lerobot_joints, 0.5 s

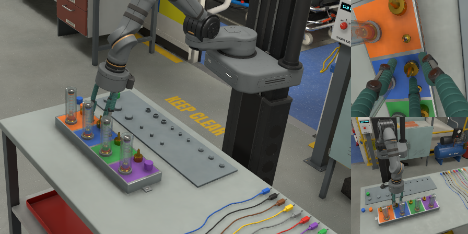R joints 7 -23 39 108 -26 29 -103, 622 54 63, 19 -9 -98, -78 -62 -9, 48. Torso joints 773. Base. Camera 1232 1496 990, -46 -74 -50, -87 48 9
{"j1.pos": 7.3, "j2.pos": -23.0, "j3.pos": 39.4, "j4.pos": 108.0, "j5.pos": -25.8, "j6.pos": 28.5, "j7.pos": -103.4, "grip.pos": 37, "t1.pos": 772.6, "forward.pos": 0.0, "left.pos": 0.0, "turn_left.pos": 0.0}

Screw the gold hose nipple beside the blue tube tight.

{"j1.pos": 8.8, "j2.pos": -20.0, "j3.pos": 45.5, "j4.pos": 92.8, "j5.pos": -12.8, "j6.pos": 48.0, "j7.pos": -129.6, "grip.pos": 37, "t1.pos": 772.6, "forward.pos": 0.0, "left.pos": 0.0, "turn_left.pos": 0.0}
